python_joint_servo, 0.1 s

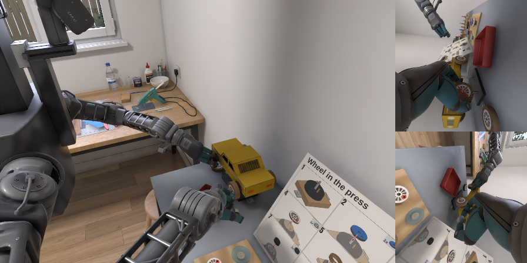R joints 62 94 -66 132 89 -32 -73, 486 -301 155, 77 -11 -62, 1 99 -17, 6, tips 19 32 107, 19 60 108, 6 45 63, -10 43 56. L joints 44 43 -62 118 -149 33 156, 542 7 85, 77 -17 -62, 0 97 -26, 35, tips 16 -10 124, 14 -77 125, 6 -44 66, -10 -41 59. Torso joints 373. Camera 247 -713 692, 28 81 -52, 93 -35 -5
right.servo_j([1.081, 1.640, -1.158, 2.305, 1.552, -0.567, -1.279])
right.gripper.move(0.006)
right.move_thumb(0.019, 0.032, 0.107)
right.move_index(0.019, 0.060, 0.108)
right.move_middle(0.006, 0.045, 0.063)
right.move_ring(-0.010, 0.043, 0.056)
left.servo_j([0.762, 0.742, -1.077, 2.060, -2.593, 0.571, 2.726])
left.gripper.move(0.035)
left.move_thumb(0.016, -0.010, 0.124)
left.move_index(0.014, -0.077, 0.125)
left.move_middle(0.006, -0.044, 0.066)
left.move_ring(-0.010, -0.041, 0.059)
torso.move(0.373)

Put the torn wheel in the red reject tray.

right.servo_j([1.082, 1.641, -1.157, 2.307, 1.552, -0.570, -1.278])
right.gripper.move(0.000)
right.move_thumb(0.019, 0.037, 0.104)
right.move_index(0.020, 0.052, 0.103)
right.move_ring(-0.010, 0.042, 0.056)
left.servo_j([0.704, 0.737, -1.030, 2.099, -2.608, 0.603, 2.707])
left.gripper.move(0.020)
left.move_thumb(0.016, -0.033, 0.121)
left.move_index(0.017, -0.054, 0.120)
left.move_middle(0.007, -0.044, 0.063)
left.move_ring(-0.010, -0.041, 0.057)
